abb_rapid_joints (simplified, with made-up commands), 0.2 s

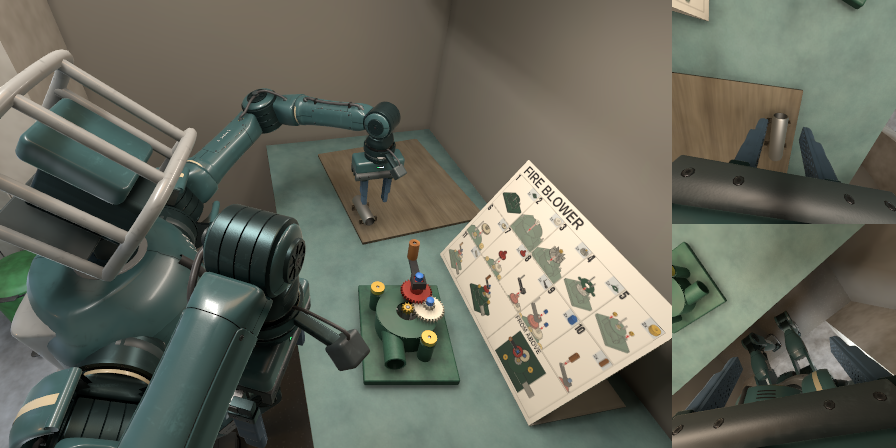R joints 151 52 -100 110 -39 112 -94, 277 -221 303, -1 0 -100, -35 -94 0, 110. L joints 116 53 -104 89 104 -99 131, 486 320 127, -1 4 -100, -99 -11 0, 41. Torso joints 251. Base. Camera 319 -444 733, 7 74 -67, 100 -9 1
T_ROB_R: MoveAbsJ [151.2,52.3,-99.9,110.3,-39.5,112.2,-94.3], v10, fine, tool0;
T_ROB_R: g_MoveTo 110.0;
T_ROB_L: MoveAbsJ [116.3,53.2,-104.2,88.8,103.9,-98.9,130.8], v10, fine, tool0;
T_ROB_L: g_MoveTo 40.8;
Set_torso [251.0];
Set_base [0.0,0.0,0.0];

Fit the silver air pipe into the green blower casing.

T_ROB_L: MoveAbsJ [115.0,61.0,-104.5,90.2,101.5,-98.1,128.4], v300, fine, tool0;
Set_base [0.0,0.2,0.0];
